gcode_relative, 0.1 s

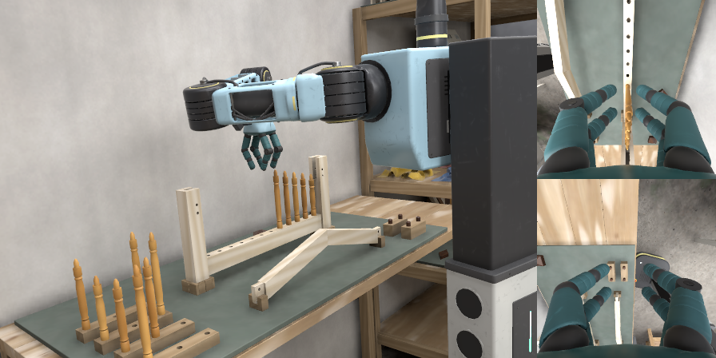R 372 -372 312, 0 0 -100, -97 -26 0, 43, tips 19 -30 131, 19 30 131, -19 30 131, -19 -30 131. L 482 175 282, 1 0 -100, 97 26 1, 25, tips 19 20 131, 19 -21 131, -19 -21 131, -19 21 131. Base. Camera -686 858 485, 84 -50 -18, -52 -85 -8

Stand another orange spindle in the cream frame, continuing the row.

T1 G91 G1 X-0.1 Y0.4 Z0.1 A0.0 B0.0 C0.0 S43.9
T2 G91 G1 X-9.4 Y21.1 Z1.5 A0.0 B0.0 C0.0 S24.5
